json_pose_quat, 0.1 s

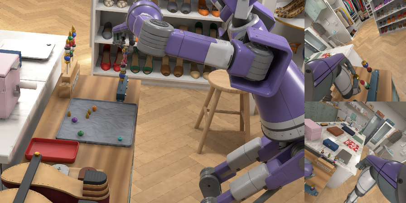R 517 -324 421, 0 0 -100, 100 0 0, 96, tips 15 -12 123, 21 106 124, 4 106 125, -13 107 122. L 509 -136 166, 2 -2 -100, -72 69 -3, 6, tips 18 -32 107, 18 -61 108, 7 -45 65, -10 -42 58. Base. Camera 343 1640 879, 2 -89 -46, -99 -7 9
{"right": {"position": [0.517, -0.324, 0.421], "rotation": [0.001, 0.707, 0.707, 0.000], "gripper": 0.096, "thumb": [0.015, -0.012, 0.123], "index": [0.021, 0.106, 0.124], "middle": [0.004, 0.106, 0.125], "ring": [-0.013, 0.107, 0.122]}, "left": {"position": [0.509, -0.136, 0.166], "rotation": [0.005, -0.393, 0.919, -0.014], "gripper": 0.006, "thumb": [0.018, -0.032, 0.107], "index": [0.018, -0.061, 0.108], "middle": [0.007, -0.045, 0.065], "ring": [-0.010, -0.042, 0.058]}, "base": [0.000, 0.000, 0.000]}

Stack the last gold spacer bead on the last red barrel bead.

{"left": {"position": [0.509, -0.136, 0.162], "gripper": 0.000, "thumb": [0.018, -0.034, 0.105], "index": [0.019, -0.056, 0.106]}}
